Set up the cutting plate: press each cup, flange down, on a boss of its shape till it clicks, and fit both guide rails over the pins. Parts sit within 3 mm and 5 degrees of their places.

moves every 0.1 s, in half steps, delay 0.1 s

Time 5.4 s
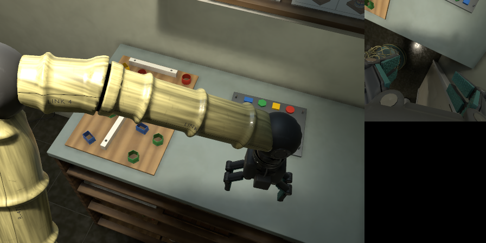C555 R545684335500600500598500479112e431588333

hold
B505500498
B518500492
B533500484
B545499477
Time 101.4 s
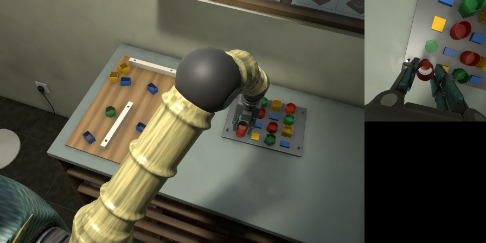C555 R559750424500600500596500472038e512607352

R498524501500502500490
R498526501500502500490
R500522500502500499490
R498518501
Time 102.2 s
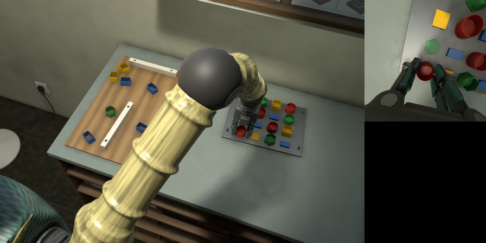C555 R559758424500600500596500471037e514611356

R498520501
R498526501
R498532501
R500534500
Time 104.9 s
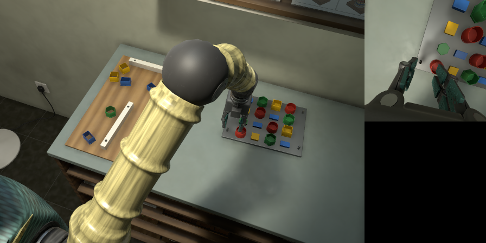C555 R546747427500600501597500474047e503602354

R390492520498492501500
R388494522498492501500
R390496520500492500500
R390496520500490500500
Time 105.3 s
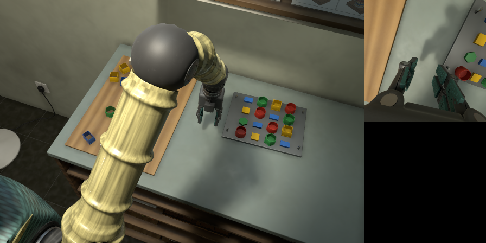C555 R522745431501600500598499480047e490597358

R388496522501490502500
R388498522499492503500
R390498520499492503500
R390498520500492500500
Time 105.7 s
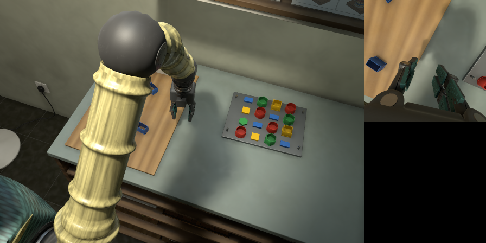C555 R498745436500600500599500487047e476595361

R391496522500492500500
R390496520501490502500
R392498519499490503500
R393500521499492503500
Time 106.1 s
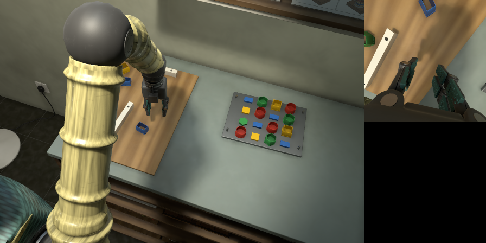C555 R474744440500600500600500494047e462593365

R391502522500492500500
R388506522500492500500
R396510519501492502500
R410514518501492502500
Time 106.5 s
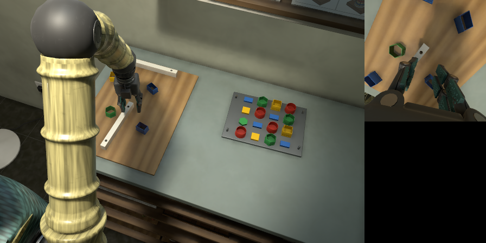C555 R451746445501600500600499500047e448594369

R425514515501494502500
R436514513499494503500
R448512509
R461512507500498500500
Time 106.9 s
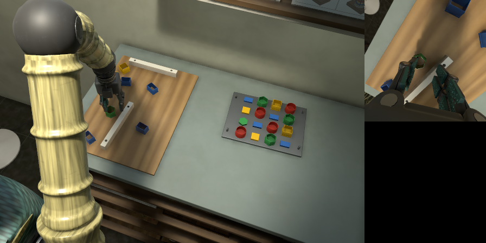C555 R436749448500600500600500504047e440597372

R476508504500498500500
hold
hold
hold
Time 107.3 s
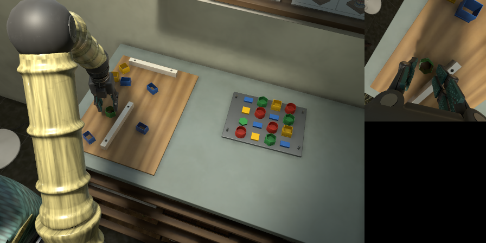C555 R433750448500600500600500504047e438598373

R500500500
R498502501
R500512500
R502524499500498500500
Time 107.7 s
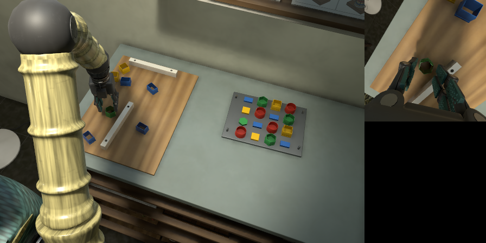C555 R433751449500600500600500505047e438598374

R502532499
R500530500
R500524500
R500516500
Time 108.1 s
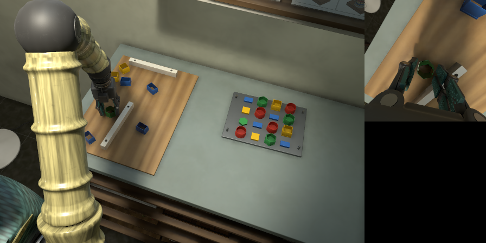C555 R434757449500600500600500505047e438602378

R500508500
R500504500
hold
R500500500500500500489
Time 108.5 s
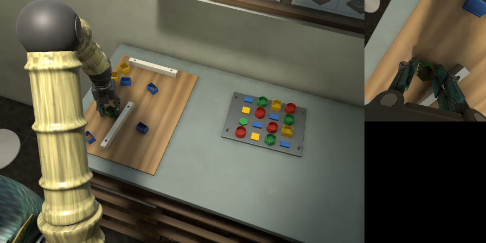C555 R434758449500600500600500505047e438602379

hold
hold
hold
R499496498
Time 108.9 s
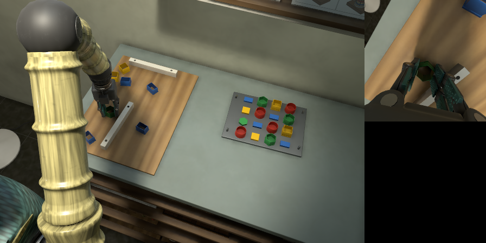C555 R434758449500600500600500505037e438602379

R499490498
R500478500
R500468500
R509462499
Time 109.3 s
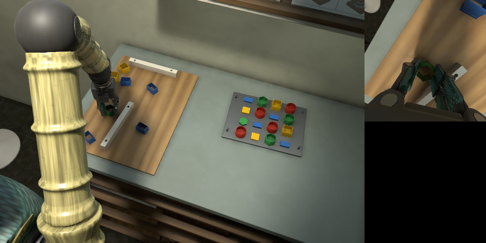C555 R434754449500600500600500505037e438600376

R522460497500502500500
R544466496500504500500
R564476494500506500500
R585486492500506500500
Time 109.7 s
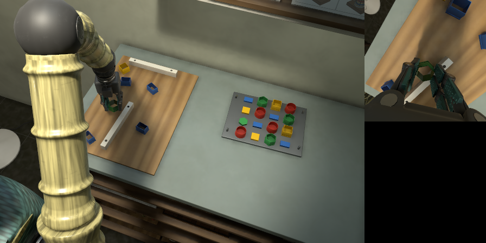C555 R443747448500600500600500503037e444596371

R600490494500508500500
R611494491500508500500
R612496490500508500500
R612496490500510500500
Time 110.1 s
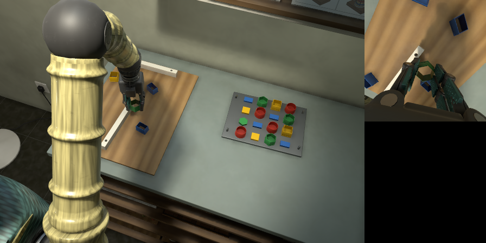C555 R466746446499600500600501497037e459595368

R612496490501510497500
R612498490501508497500
R611496491499508498500
R612496493500508500500
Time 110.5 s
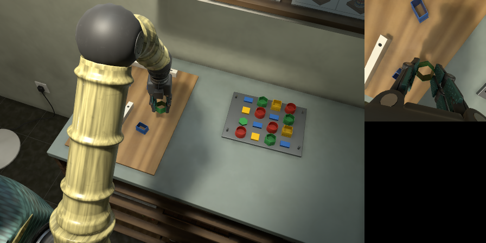C555 R490745444499600500600501490037e473597366

R611498491502508499500
R612498490501510497500
R611496491499510498500
R612496493499508498500
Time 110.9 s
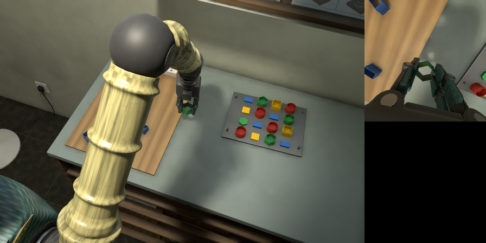C555 R515744442499600500599501483037e486600363

R612500490502508499500
R612502490502508499500
R611506491499510498500
R605510493499510498500
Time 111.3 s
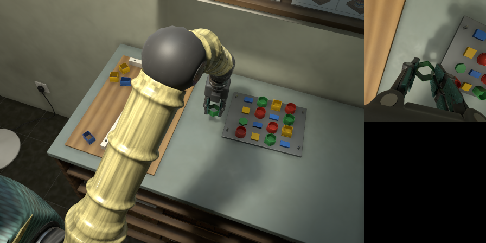C555 R540745439499600500597501477037e500605361

R593512494
R578512492502506499500
R564512494502506499500
R551512496501504497500
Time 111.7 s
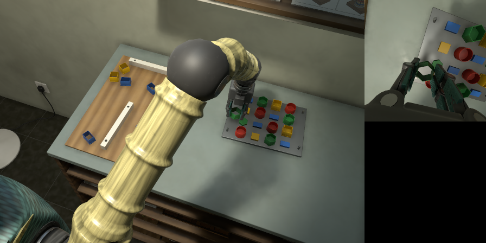C555 R557748438499600500596501472037e510611360

R537512497499502498500
R523506498
R509502499502502499500
hold
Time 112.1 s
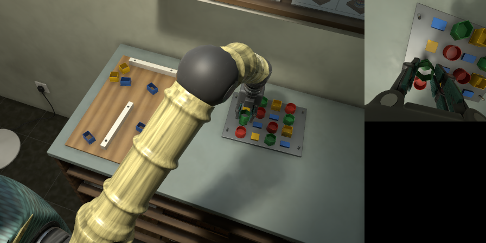C555 R563750437500600500596500471037e513614360

hold
R498498501
R500504500
R500514500
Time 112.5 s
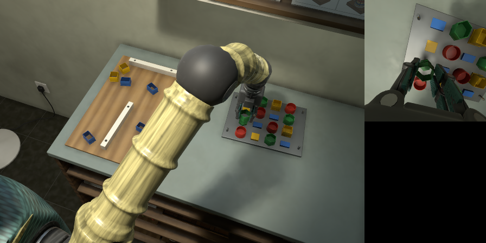C555 R563750437500600501596500471037e513614361

R498522501500500500490
R498526501500500500490
R498522501500500500490
R498514501
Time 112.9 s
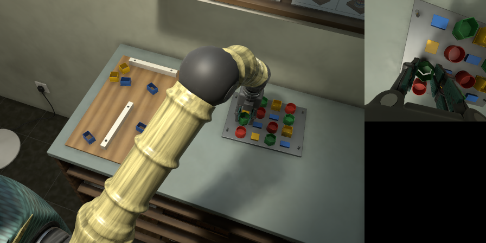C555 R563755438500600500596500471037e514616363

R497510499
R499508498
R500512500
R498520501
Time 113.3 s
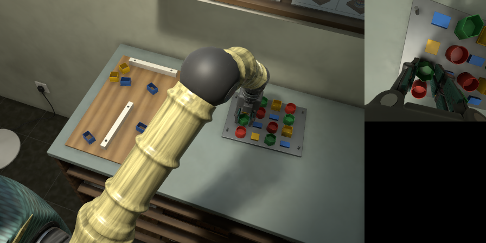C555 R563758437500600500596500471037e514618364

R498522501
R498530501
R498534501
hold
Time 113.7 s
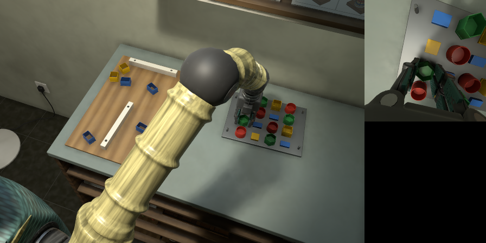C555 R563758437501600501596500471037e515619364

R500524500
R500504500
R500494500
R498492501
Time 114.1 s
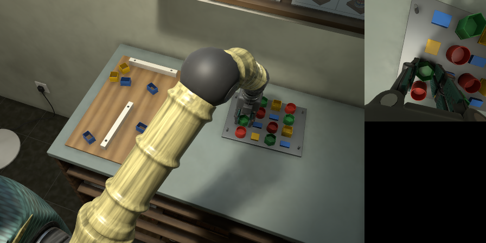C555 R563758437500600501596500471037e514618364

hold
hold
R498492501498498501510
R498492501498498501509
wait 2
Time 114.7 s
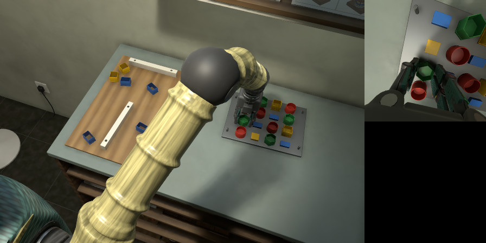C555 R563757438500600500596500471046e514617364

R499498498
R500492500
R500482500
R497472499
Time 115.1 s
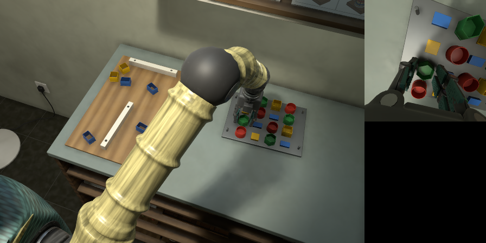C555 R563756438500600500596500471046e514617363

R491466504500502500500
R478464510500504500500
R462468522500506500500
R444476532500508500500
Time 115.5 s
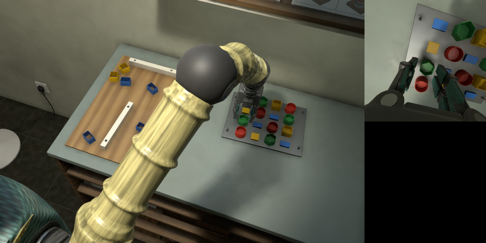C555 R560749439500600500595500469046e509613362

R426484541500512500500
R412490549500514500500
R403494553500514500500e437492536
R401494554500514500500
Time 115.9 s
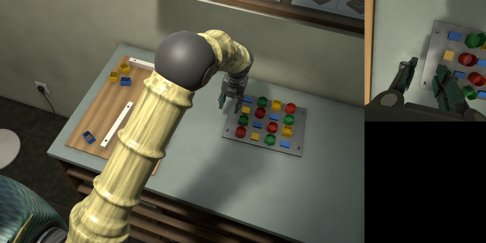C555 R544746449500600500592500461046e496610369

R403496553500516500500
R403496553500516500500
R404498555498514501500
R402498556499514503500
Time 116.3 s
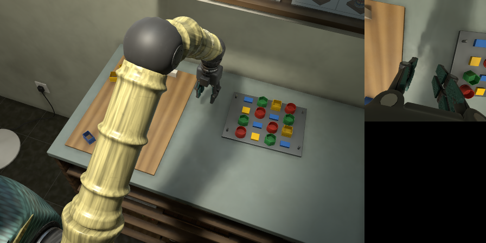C555 R523745460501600500587499451046e481610378

R404498555501516502500
R403496553500516500500
R401496554500514500500
R404498555500514500500
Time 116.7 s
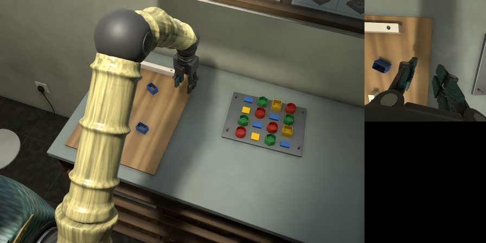C555 R501744472500600500581499441046e465612386

R406500553501516502500
R403498553501516502500
R403498553500514500500
R404500555500514500500
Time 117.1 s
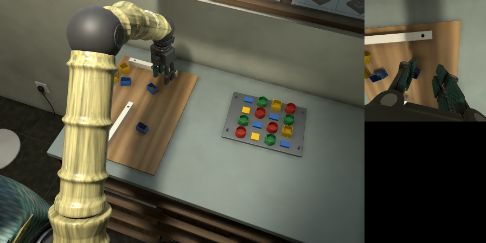C555 R480744484500600500573500432046e450616392

R402504556501516502500e463526523
R404508555501516502500e486526522
R412510552501514502500e499530523
R420512546501512502500e506530523
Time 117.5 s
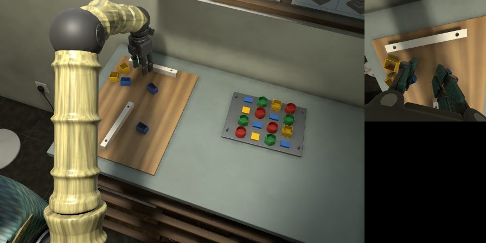C555 R459745496500600499565499424046e444623397

R433512540502510499500e511528519
R444514532502508499500e501528519
R456512524501508502500e496524515
R465510520e505520514
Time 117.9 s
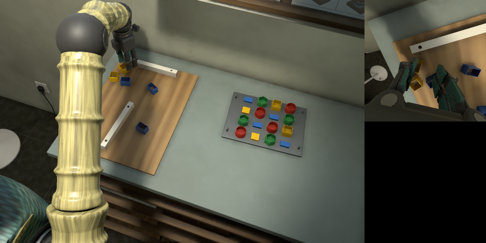C555 R445748504501600500559499420046e443629401

R478506513501502502500e511512509
Re509506503
hold
hold
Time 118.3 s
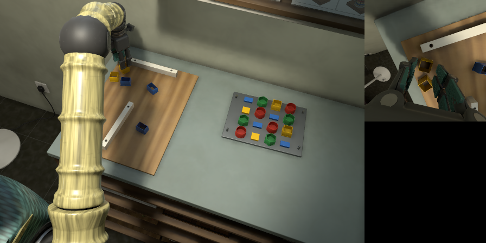C555 R442750506500600500558500418046e445631403

hold
R500512500
R501524502500498500500
R501532502
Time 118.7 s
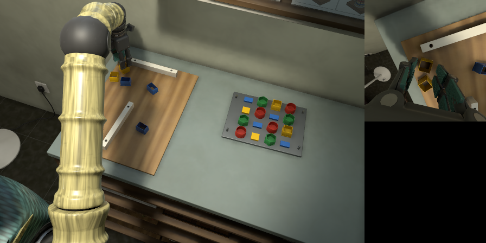C555 R441751506500600500558500419046e445632403

R500530500
R499524498
R499516498
R500508500
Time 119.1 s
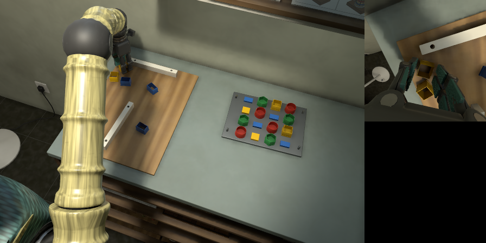C555 R442757506500600500559500419046e445635405

hold
R500500500500498500487
hold
hold
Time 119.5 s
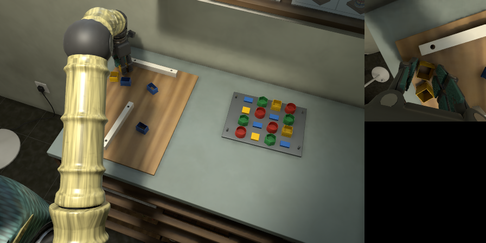C555 R442758506500600500559500419043e445635405

hold
R500498500
R500492500
R500484500
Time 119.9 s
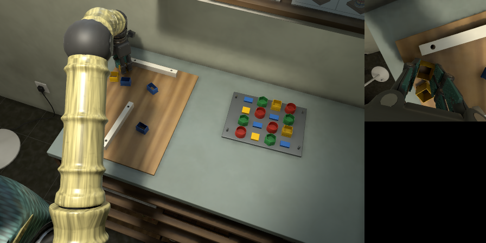C555 R442758507500600500559500419034e445635405

R499474498
R501464497
R513460491
R526462482500496500500
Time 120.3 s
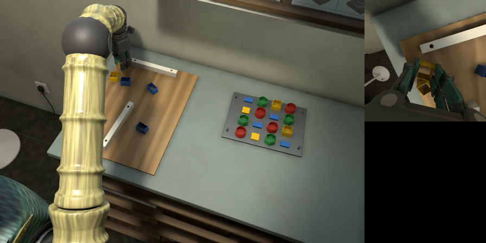C555 R443751506500600500559500419034e446631402

R544470472500494500500
R557482463500492500500
R573488451500490500500
R582494443499488498500e564462465
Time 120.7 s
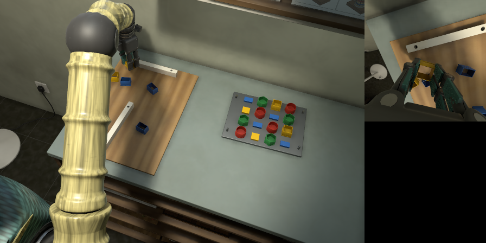C555 R455746498500600500564500423034e454623396

R588494441500488500500e567466463
R588496441500486500500e564470463
R588496441499486498500e563472461
R587496442499488498500
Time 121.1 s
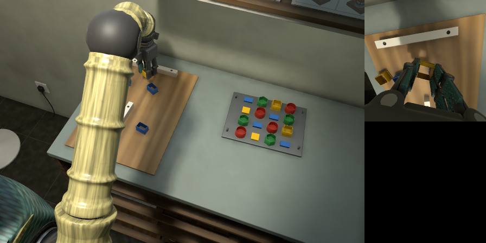C555 R474745485500600500571500430034e468615388

R589496443500488500500
R588498441500488500500
R588498441499488498500
R588496441499488498500
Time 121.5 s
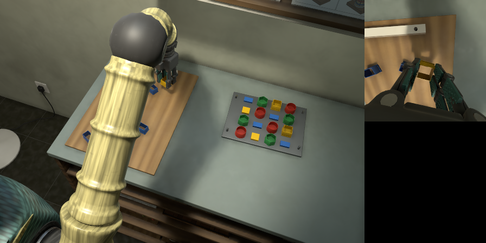C555 R493745472500600501577500437034e482611379

R587498442499488498500
R589498443500488500500e566492452
R588498441500488500500e569496449
R588496441499488498500e564496448
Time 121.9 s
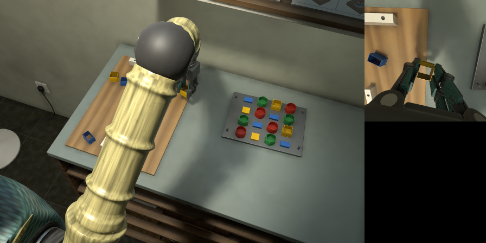C555 R513745459500600501583501444034e497609368

R588496441499486498500e558498450
R588496444500486500500e558500450
R588498441500488500500e557502448
R588498441499488498500e556504447
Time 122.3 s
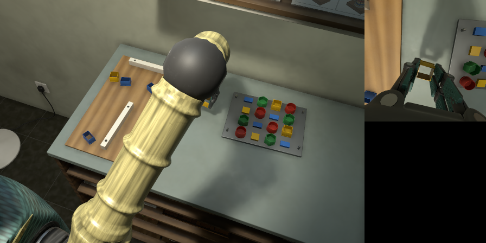C555 R532744447500600501588501453034e510609357

R588500441499488498500e556508447
R587500442499488498500e553510446
R587504442499488498500
R585508443499488498500
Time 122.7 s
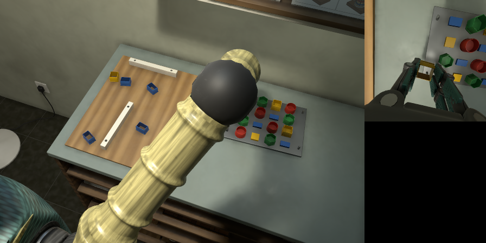C555 R551745434500600500592500461034e522611345

R578512448500490500500
R568512455500490500500
R555514464499492498500
R545512471499494498500
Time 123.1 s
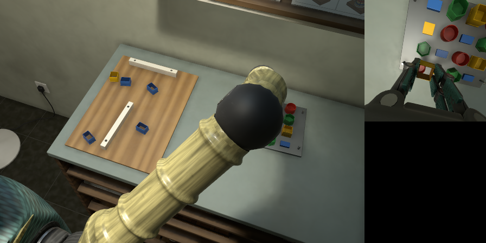C555 R567748424499600500595501468034e531615336

R533512477499496498500
R525508483500496500500e519512485
R513504491e512508489
Re504502495
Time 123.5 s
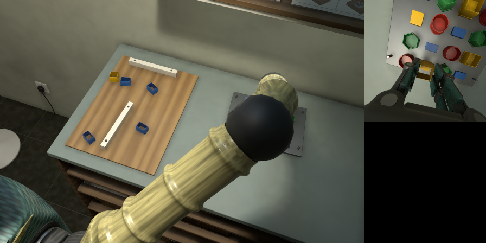C555 R573750420499600500596501471034e535618333

R497498499501500497500
hold
hold
R497512499
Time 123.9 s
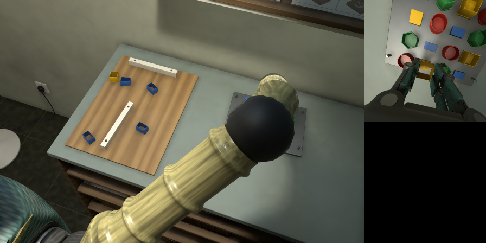C555 R573750420500600500596500471034e534617333

R496524498498500501490
R497526499498500501490
R498522501500500500490
R499518498
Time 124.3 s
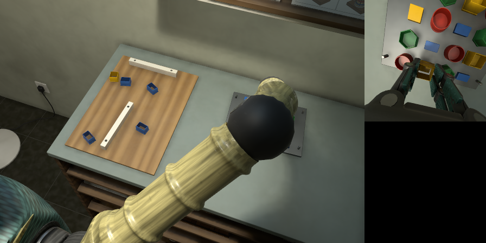C555 R572755420500600500596500471034e535619335

R499512498
R498510501
R498510501
R498514501
